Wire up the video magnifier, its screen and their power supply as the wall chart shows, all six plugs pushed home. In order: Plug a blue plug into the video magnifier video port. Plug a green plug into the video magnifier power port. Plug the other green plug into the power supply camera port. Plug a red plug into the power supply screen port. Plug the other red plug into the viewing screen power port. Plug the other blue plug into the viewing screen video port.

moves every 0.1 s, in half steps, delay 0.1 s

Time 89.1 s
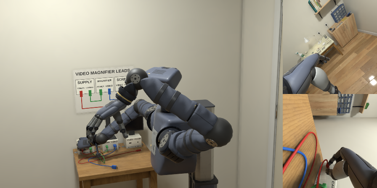C512 R394709793476561576403488479001t512535625i516556626m507545564r490543556l478542551e492635779 L467598535500600500599500513096t515512623i521394624m504394625r487393622l472396602e557591520

Rt503517495i503486495
Rt503518494i503484494
Rt503520493i503482493
Rt503520492i502481492
Rt503521492
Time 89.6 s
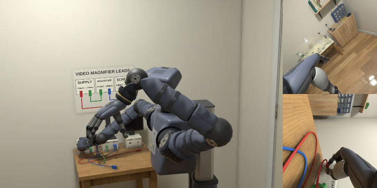C512 R394709793476561576403488479000t512535624i517556626m507545563r490543556l478542551e492635779 L467598535500600500599500513096t515512623i521394624m504394625r487393622l472396602e557591520

R497500507t504526489i504476489
R498500510500498500500t505527489i505475488
R498500514
R496500517500498500500t504527489
R495500521
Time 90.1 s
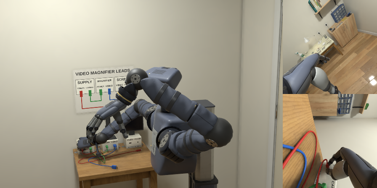C512 R393708793475561575403488478000t512536624i516556625m507545563r490543556l478542551e493635779 L467598535500600500599500513096t515512623i521394624m504394625r487393622l472396602e557591520

R495502523502498500500
R494502525
R494502527
R494502527t504527489
hold
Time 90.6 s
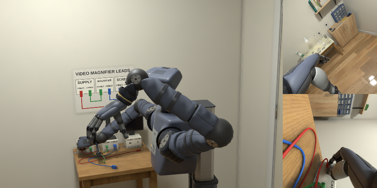C512 R393708795474561575404488476000t513535624i516555625m507545563r490543556l478542551e493635779 L467598535500600500599500513096t515512623i521394624m504394625r487393622l472396602e557591520

hold
R499502506500504502500
R501500494500506502500
R499502494
Rt505524491i504479491l500500499
